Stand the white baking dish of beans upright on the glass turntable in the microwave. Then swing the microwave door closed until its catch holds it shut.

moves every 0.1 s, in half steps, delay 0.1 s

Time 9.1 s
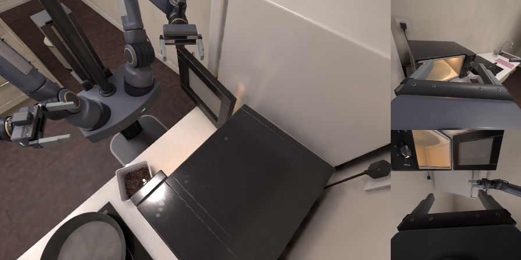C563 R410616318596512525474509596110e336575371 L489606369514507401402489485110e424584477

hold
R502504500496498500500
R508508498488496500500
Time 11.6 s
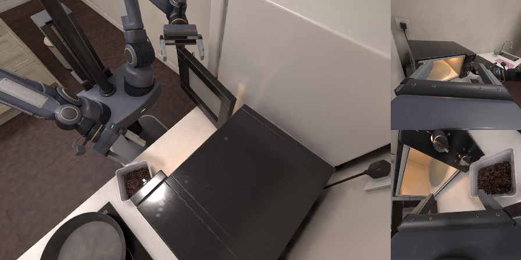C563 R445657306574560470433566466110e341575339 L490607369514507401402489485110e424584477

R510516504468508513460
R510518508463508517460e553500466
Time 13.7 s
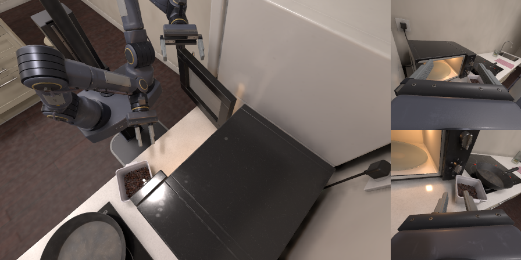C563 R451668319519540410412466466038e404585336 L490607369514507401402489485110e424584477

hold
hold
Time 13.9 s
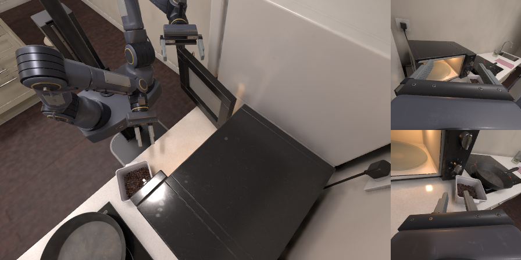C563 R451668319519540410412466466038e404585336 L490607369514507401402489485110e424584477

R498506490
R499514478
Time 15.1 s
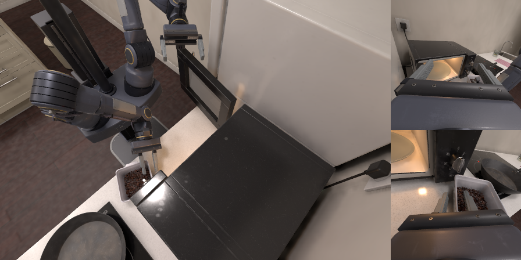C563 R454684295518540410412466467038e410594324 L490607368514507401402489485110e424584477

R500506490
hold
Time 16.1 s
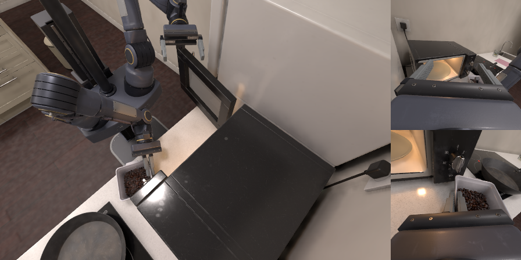C563 R453685295519540410412467467007e410594324 L490607368514507401402489485110e424584477

R471486533
R477468533
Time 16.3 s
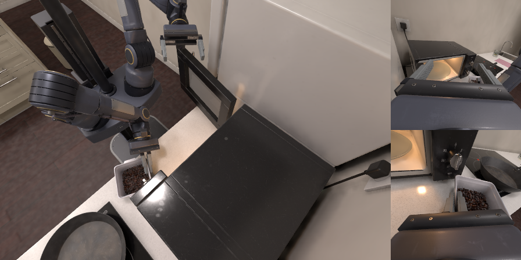C563 R450684298519540411412467467007e409592325 L490607368514507401402489485110e424584477

R487448526498500502500
R498434514e456466506
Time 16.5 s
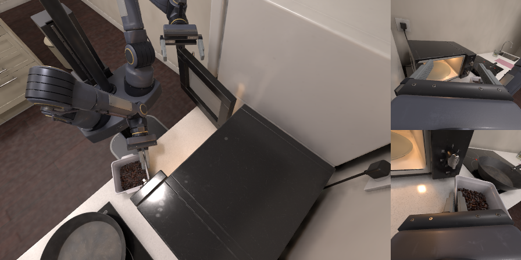C563 R449679301519541411412467467007e406589327 L490606368514507401402489485110e424584477

R504436504e456472502
R506450498
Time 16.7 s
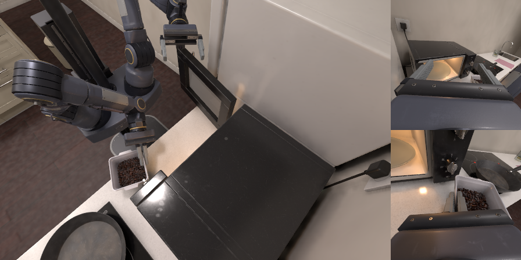C563 R449674301519541411412467467007e403587327 L490606369514507401402489485110e424584477

R506466498
R502482500
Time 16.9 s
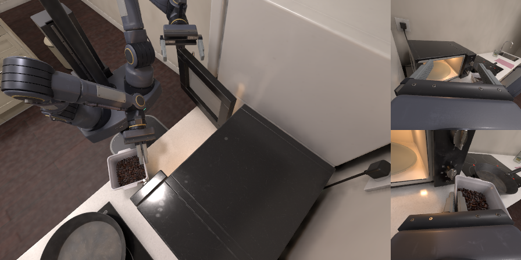C563 R450669301519541411412467467007e398584327 L490607368514507401402489485110e424584477

hold
hold
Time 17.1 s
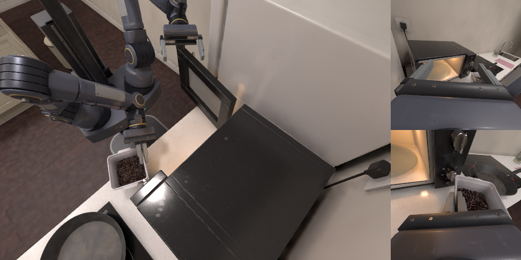C563 R450669301519541411412467467007e398584328 L490607368514507401402489485110e424584477

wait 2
R502496508496498504500
R507496516496496504500
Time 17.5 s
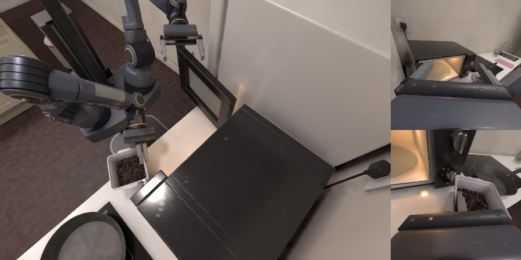C563 R450669301519540411412467467007e398584328 L490607368514507401402489485110e424584477

R517494529498492502500
R527494541498488502500
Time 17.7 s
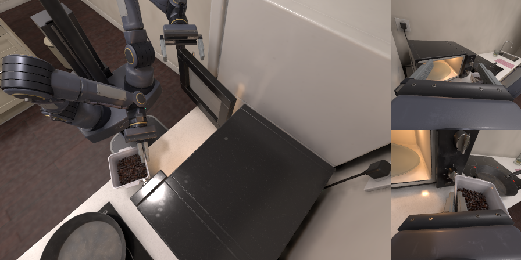C563 R453669304521540411413467464007e399584329 L490607368514507401402489485110e424584477

R542496554498484502500
R556496564498480502500
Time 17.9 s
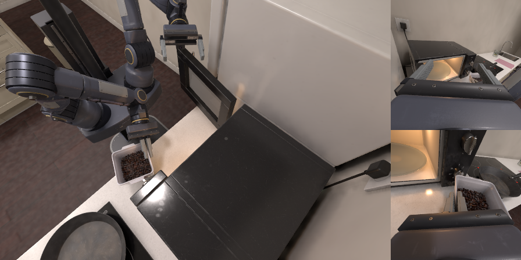C563 R457669309526540412415467459007e402585331 L490607368514507401402489485110e424584477

R570496564498474502500
R578496559498470502500
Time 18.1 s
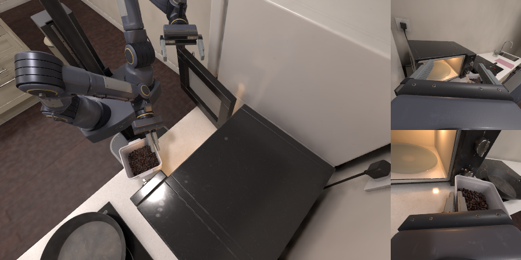C563 R464669316534540415419466452007e405586333 L490607369514507401402489485110e424584477

R588498547498468502500
R593496533498468502500
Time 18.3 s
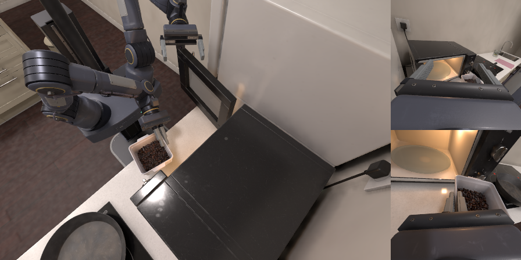C563 R473669321543540419425467443007e408587335 L490607369514507401402489485110e424584477

R600496513498466502500
R598494497498466502500
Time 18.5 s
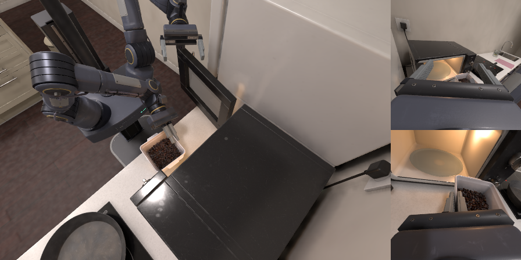C563 R485669323553541426433467434007e410589334 L490607369514507401402489485110e424584477

R595494485498468500500
R597494479496468500500e513524466
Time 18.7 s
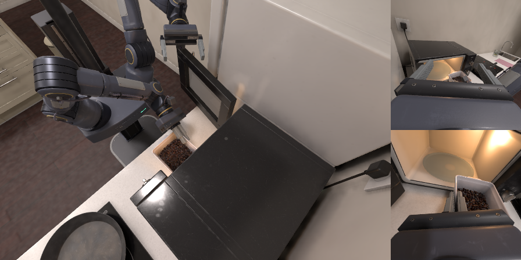C563 R495669322562541433441467426007e411591332 L490607368514507401402489485110e424584477

R591496473496472500500e513526466
R587494467498474500500
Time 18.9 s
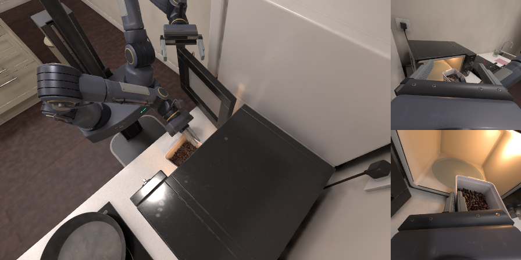C563 R505669320568540439449467421007e413594328 L490607368514507401402489485110e424584477

R583494463498476500500
R577492459496478502500
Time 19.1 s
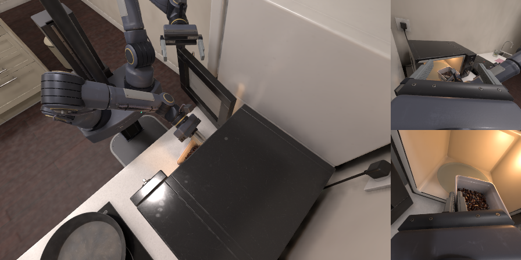C563 R515669316574541446457467416007e414597325 L490607369514507401402489485110e424584477

R570492456496482500500
R566492452496486500500
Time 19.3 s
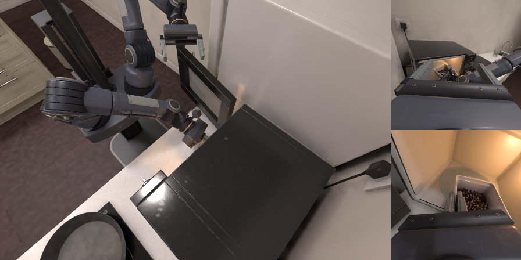C563 R521669313576541450462467414007e415598324 L490607369514507401402489485110e424584477

R560494452496488500500
R556492454498490500500
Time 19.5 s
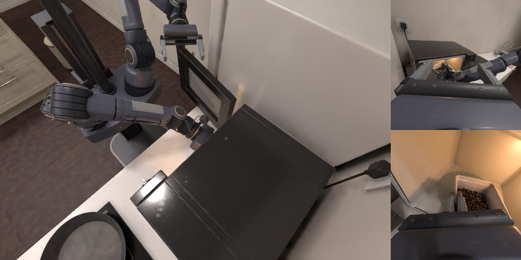C563 R528669308579541454466466412007e417601322 L490607368514507401402489485110e424584477

R546492458498494500500
R537494461496496498500
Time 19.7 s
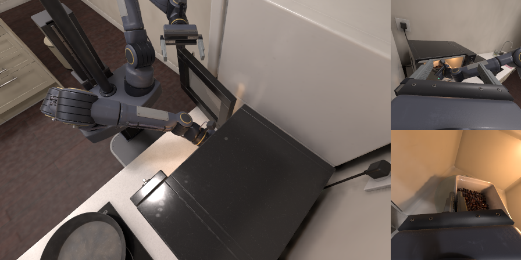C563 R534669304580541457470467411007e419604321 L490607368514507401402489485110e424584477

R525502471
R515508479
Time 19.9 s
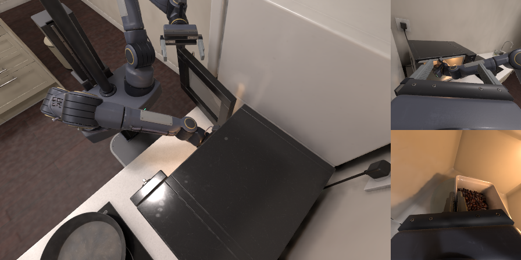C563 R538670299581541458471467410007e422608320 L490607368514507401402489485110e424584477

R506508488
R500506494
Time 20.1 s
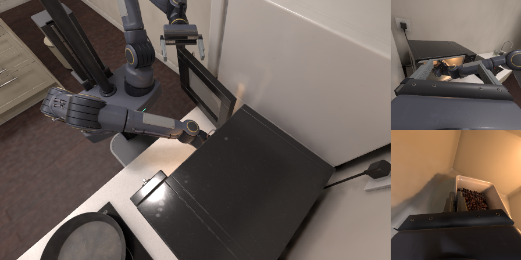C563 R540672298581540458471466411007e423610320 L490607369514507401402489485110e424584477

R496502498
R496502498
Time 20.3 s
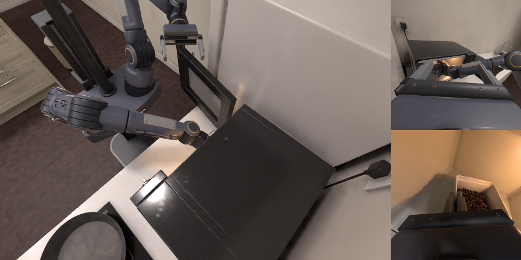C563 R540672298581540458470466411007e423610320 L490607369514507401402489485110e424584477

hold
hold
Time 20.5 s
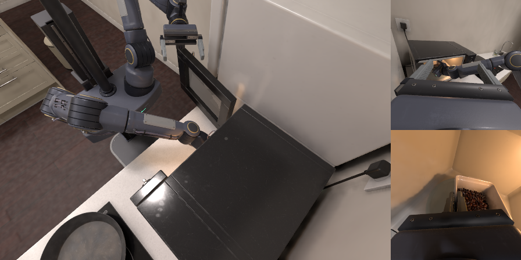C563 R540672298581540458470466411007e423610320 L490607369514507401402489485110e424584477

R498504498500500498531
hold
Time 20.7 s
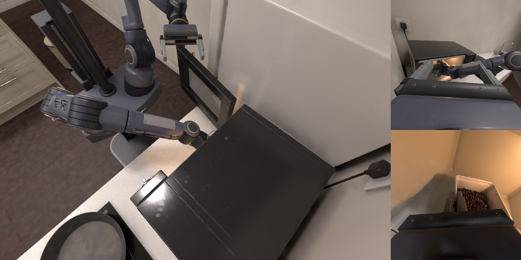C563 R539672298581540458470467410007e423610320 L490607369514507401402489485110e424584477

hold
R498504498498500500500
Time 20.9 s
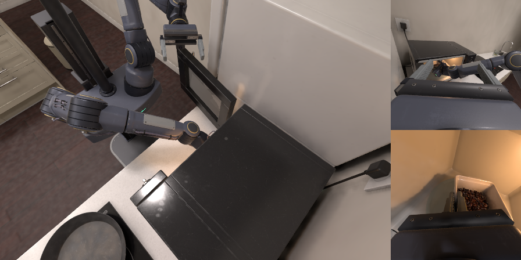C563 R540672298581540458470467410019e423611319 L490607369514507401402489485110e424584477

hold
hold
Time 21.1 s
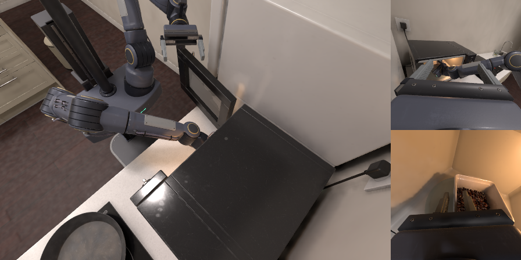C563 R540673298581540458470467411038e423611319 L490607368514507401402489485110e424584477

R492496504 L496500504502500496460
R484490509 L494502508506500490460
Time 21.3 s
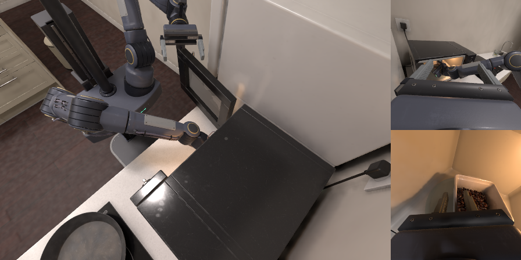C563 R539672298581540458470466411038e423611319 L490607369514507401402490485110e424584477

R469482515 L491504516513498482460
R457474523e470468493 L489506524521498473460
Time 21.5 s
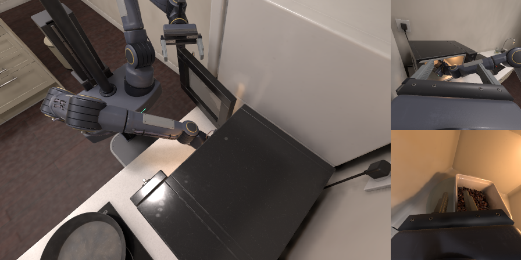C563 R537671299582540458470466411038e421608319 L489607370515511402401496484092e421585477

R445472528 L489510530527498467460
R435472534 L489510532529500465460
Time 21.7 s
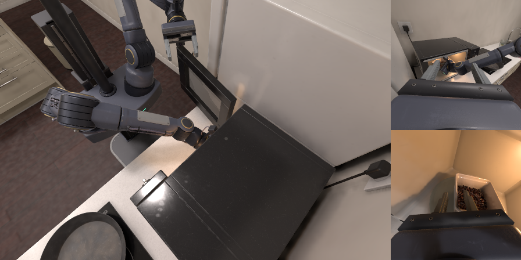C563 R533669302582540458470466411038e419606319 L489608372517516403402506484071e419586478

R425474535500502500500 L491510534529502467460
R415480533 L493512536529502467460
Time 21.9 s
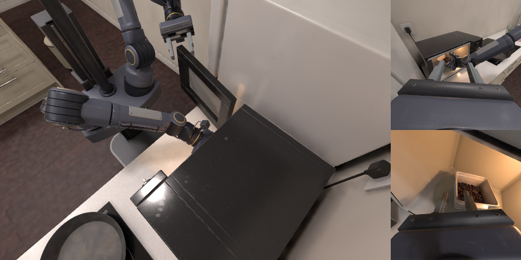C563 R524665306581540458470467411038e412599319 L488610377520526405404523486042e412587477

R405486529502504502500 L495512536529504467460
R395490524502506504500e438454500 L497512538531504467473
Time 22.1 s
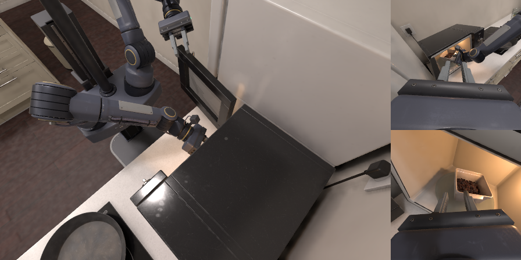C563 R514664309581540457469467411038e406594319 L487611381523533408407536490013e408588477

R391496518504508508500e436456504 L501512540531506469500
R386502510504508514500e430456510 L505514542531508469500
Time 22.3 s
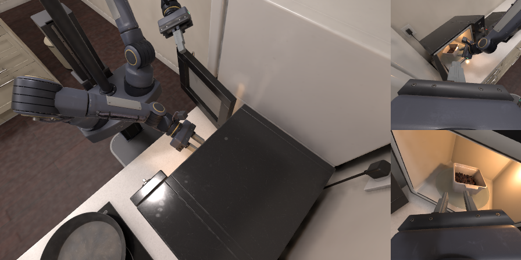C563 R503663311579542455468467411038e399589319 L488613385525540412412547496000e405588476

R382504504503506520500 L508514546531508469500
R380508496503504526500 L512514548533508471500
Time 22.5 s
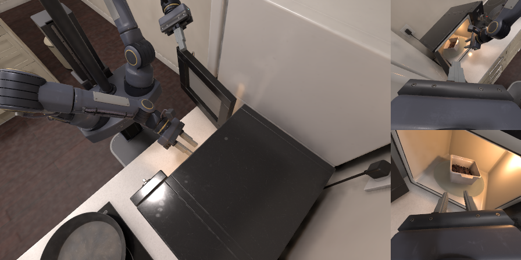C563 R491664312575548454468466412038e391585321 L489614389527547416418557505000e403589475

R378512490503502532500 L520512553535508471500
R378516486505500536500 L530514557535510473500
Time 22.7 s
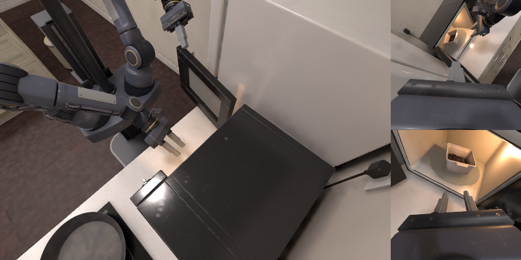C563 R479665311569556454471463412038e382580323 L491616395530554421424564515000e403589474

R376516484505498536500 L538518561535510473500
R378514484505498536500 L542522561535512475500
